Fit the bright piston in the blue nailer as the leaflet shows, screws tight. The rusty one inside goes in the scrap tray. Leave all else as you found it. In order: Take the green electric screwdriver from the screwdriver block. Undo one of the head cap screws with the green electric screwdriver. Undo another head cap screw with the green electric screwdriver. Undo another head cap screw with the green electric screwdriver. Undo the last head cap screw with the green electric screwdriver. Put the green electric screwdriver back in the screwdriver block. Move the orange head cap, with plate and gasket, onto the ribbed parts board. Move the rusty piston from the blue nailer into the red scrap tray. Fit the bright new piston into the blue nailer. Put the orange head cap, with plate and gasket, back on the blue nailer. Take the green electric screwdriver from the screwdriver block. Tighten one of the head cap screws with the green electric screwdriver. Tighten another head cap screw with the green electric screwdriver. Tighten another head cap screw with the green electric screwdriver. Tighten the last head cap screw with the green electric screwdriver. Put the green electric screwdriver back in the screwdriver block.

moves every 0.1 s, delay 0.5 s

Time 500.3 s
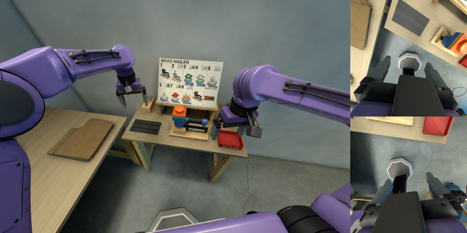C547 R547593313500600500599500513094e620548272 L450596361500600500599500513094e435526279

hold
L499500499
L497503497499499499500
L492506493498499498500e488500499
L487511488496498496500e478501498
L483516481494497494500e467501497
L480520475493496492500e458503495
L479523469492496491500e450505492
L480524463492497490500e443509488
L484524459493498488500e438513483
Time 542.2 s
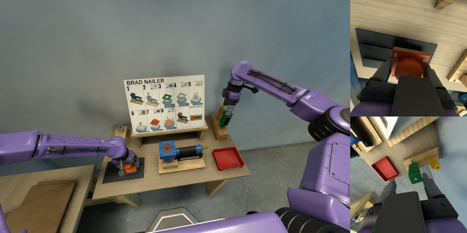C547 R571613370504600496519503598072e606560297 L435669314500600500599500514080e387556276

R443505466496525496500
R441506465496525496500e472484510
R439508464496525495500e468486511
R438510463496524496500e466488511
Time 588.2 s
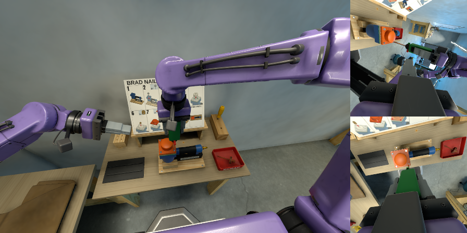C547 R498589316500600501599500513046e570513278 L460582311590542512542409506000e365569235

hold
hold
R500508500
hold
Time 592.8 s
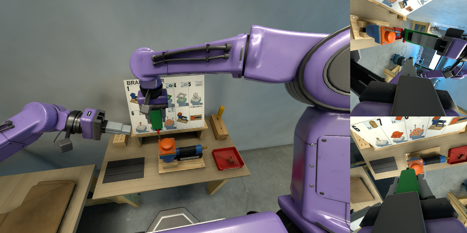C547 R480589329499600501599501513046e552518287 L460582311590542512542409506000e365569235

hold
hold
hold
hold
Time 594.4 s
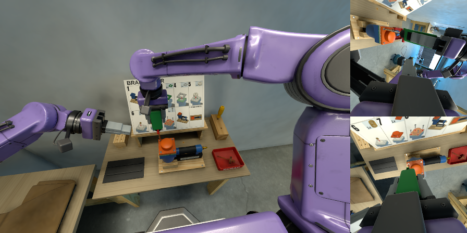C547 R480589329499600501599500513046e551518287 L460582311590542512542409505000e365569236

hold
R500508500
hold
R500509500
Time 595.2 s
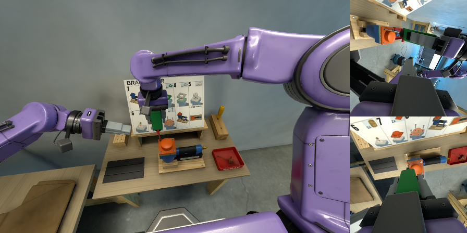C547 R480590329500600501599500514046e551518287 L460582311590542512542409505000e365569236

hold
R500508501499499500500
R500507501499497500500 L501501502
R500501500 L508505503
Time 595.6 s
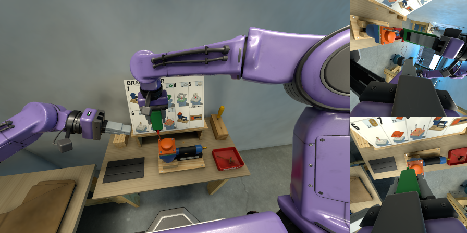C547 R480590329500600501599500515046e551518287 L460582311590542512542409505000e365569236

R500494500 L517509505
R500483500 L530516507
R500473500499501501500 L541520507
R501472499500503501500 L549523506e510492538
R501481499500504500500 L550523506e512495541
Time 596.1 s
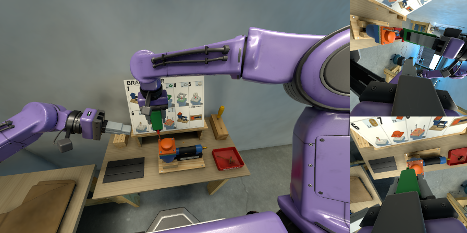C547 R480590329500600501599500516046e551518287 L461582312590542512542409505000e365569236

L543521509e513494538
L533516513e513496534
R500499501500501500500 L519510517
L509505518
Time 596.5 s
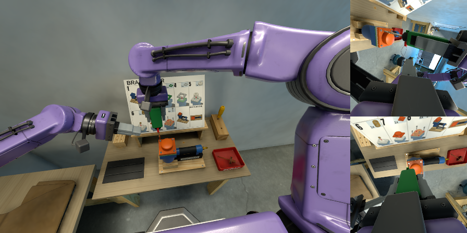C547 R480585329499600500599501516046e552517286 L470586313590542512542409506000e367567241

R500498499 L502502514
hold
hold
hold
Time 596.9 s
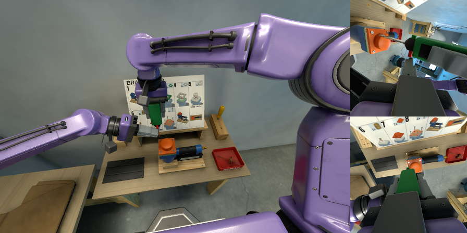C547 R480582329500600500599500513046e551516284 L484593317590542512542409506000e371565255

R500499498
hold
hold
R508500503499496500500 L499499492
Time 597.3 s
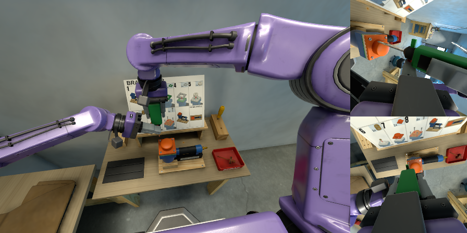C547 R480582329499600501599500513046e551516284 L484594320590542512542409505000e372565258

R517501509499491500500 L496497485
R531503518499485500500e526508513 L484491483
R541504524500481500500e534511515 L472486485
R550506528500478500500e541513516 L458481489499500503500
R555507529500476500500e544514513 L449482491499500506500
R558510527500475500500e547516511 L449490492498500512500
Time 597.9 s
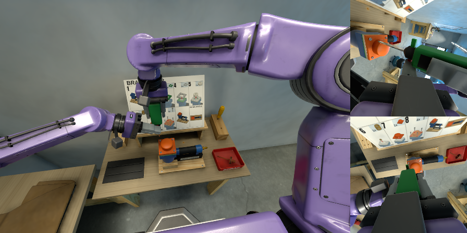C547 R481582329499600501599501514046e552516284 L484594320590542512542409506000e372565258

R560511525500475500500e548518509 L452503493497501517500
R562513523500475500500e548520506 L457515495497501521500
R564513522500476499500e548522504 L459525497496501524500
R565516521500475499500 L460531499496500524500
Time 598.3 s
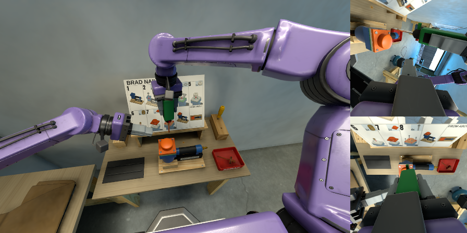C547 R496584338499600500593501538046e565520290 L473589315589544512544410506000e368566246

R564516520500475500500 L460534500496500525540
R564519520500475500500 L461535500497500524540
R563519520500475500500 L465532500497500523540
R563522521501475499500e536531497 L472526500498500519530
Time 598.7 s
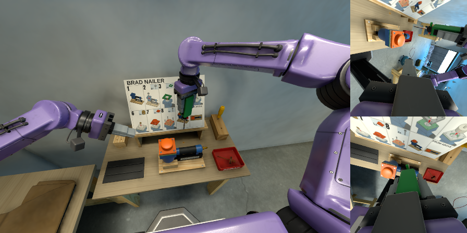C547 R513587345499600500581501559046e577525292 L460590313581558511558419508000e366566240

R561523521501475500500 L480519500498500514500
R560525523500476500500 L488511500499500509500
R558526524500476500500
R555528526500475499500
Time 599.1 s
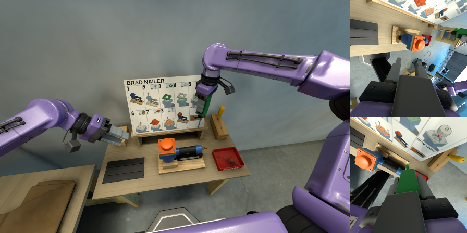C547 R536594353499600499559501581046e594535292 L446602313560579508579439511052e366566239

R552530527501475499500
R548531529501476499500
R543531529501477500500e504526510
R534526525500481500500
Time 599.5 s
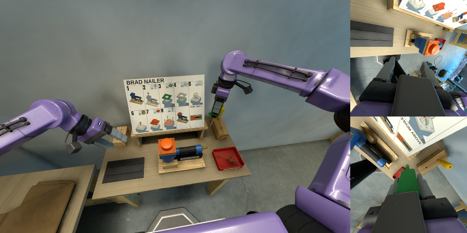C547 R553600359498600499538501592046e602542291 L441606313550586507585449512070e366565240

R525520520500485500500
R514512512
R505505506501495500500
L499500499
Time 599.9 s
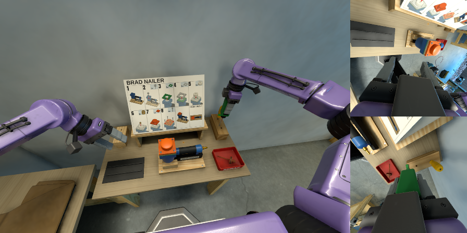C547 R571612369499600499509501600046e607552293 L441606313549587507586450512070e366565240

hold
hold
hold
hold
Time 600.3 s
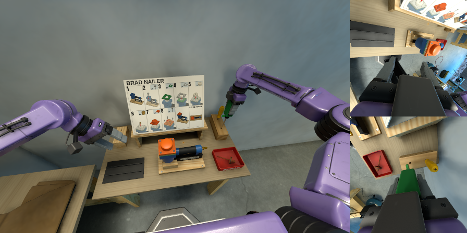C547 R578618374499600499495501600046e606557295 L441607313549587507586450512070e366565240

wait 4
R499498500
hold
hold
hold
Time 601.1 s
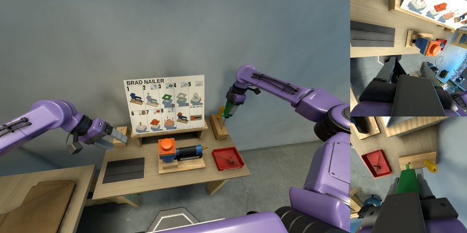C547 R578618374499600499495501600046e606557295 L441607313549587507586450512070e366565240

R501504501
R503510502
R503515502
R502516502
R500515501
R500513500
R499508499
hold
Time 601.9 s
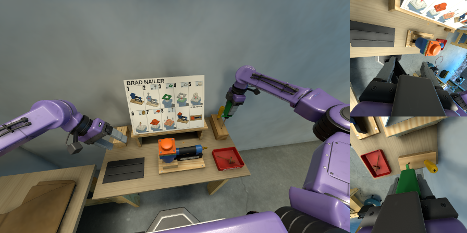C547 R578620375499600499495501600046e606558296 L441607313549587507586450512070e366565240

hold
hold
R500499500
hold
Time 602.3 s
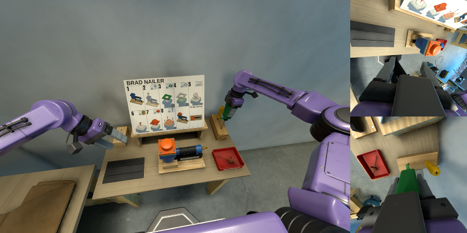C547 R578625375499600499495501600046e606559296 L441607313549587507586450512070e366565240

R500503500
R500510500
R500520499
R500529499
R500532499
R500529500
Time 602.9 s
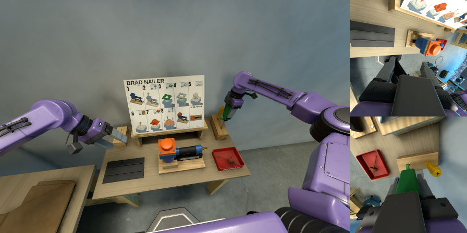C547 R578626375499600499495501600046e606560297 L441607313549587507586450512070e366565240

R500520500e500511502
hold
R500504499500500500526
hold
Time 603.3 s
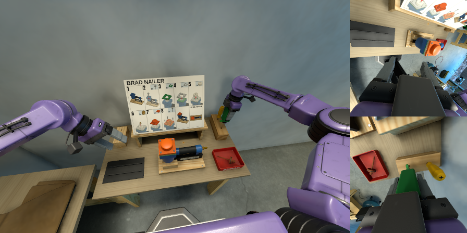C547 R578632375499600499495501600046e606561297 L441607313549587507586450512070e366565240

hold
hold
R500495500
R500486500
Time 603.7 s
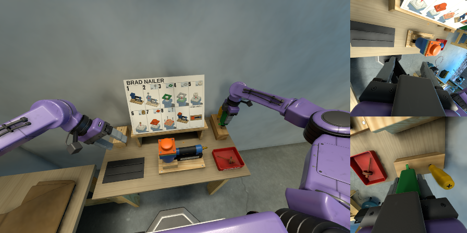C547 R578639375499600499495501600046e605564298 L441607313549587507586450512070e366565240

R500471500
R500456500
R499448500
R500449500
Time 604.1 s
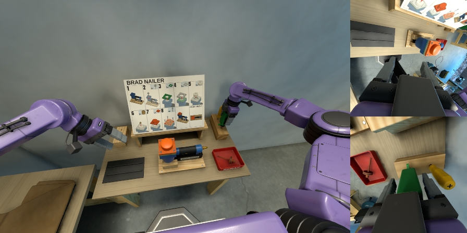C547 R579639375499600499495501600072e605565298 L441607313549587507586450512070e367565240

R500458498
R501468494
R502475485e512494486
R504477472
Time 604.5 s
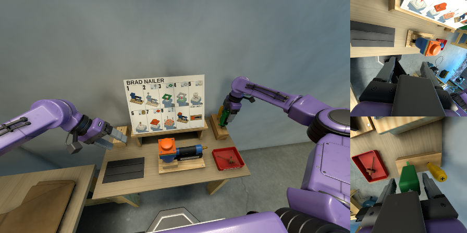C547 R579627375499600499495501600072e606560297 L441607313549587507586450512070e366565240

R505478460
R507478451
R507482451500500500500
R505487458
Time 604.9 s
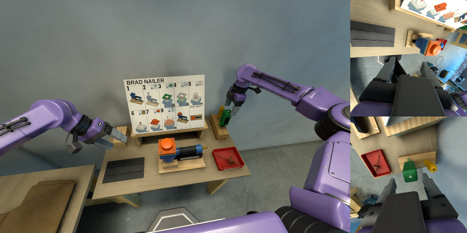C547 R579616374499600499495501600072e606556296 L441607313550587507586450512070e367565240

R503492471
R502496484
hold
hold
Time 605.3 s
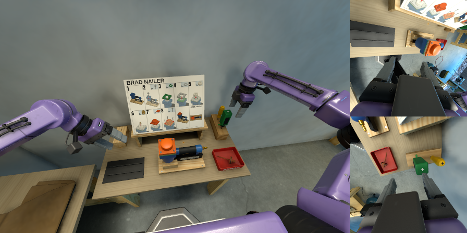C547 R580609360499600500495500600072e616555284 L441607313550587507586450512070e366565240

hold
hold
hold
hold
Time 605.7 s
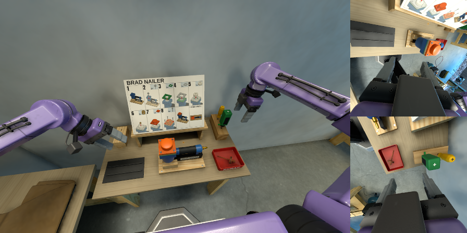C547 R581607353499600500495500600072e620557278 L441607313550587507586450512070e366565240

hold
hold
hold
hold
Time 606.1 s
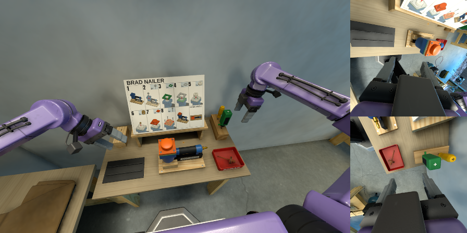C547 R581607353499600499495501600072e620557278 L441607313549587507586450512070e367565240

hold
hold
hold
hold
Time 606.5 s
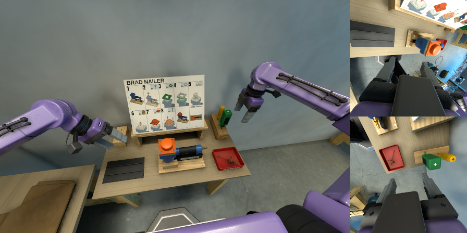C547 R581607353499600499495501600072e620557278 L441607313549587507586450512070e367565240

done
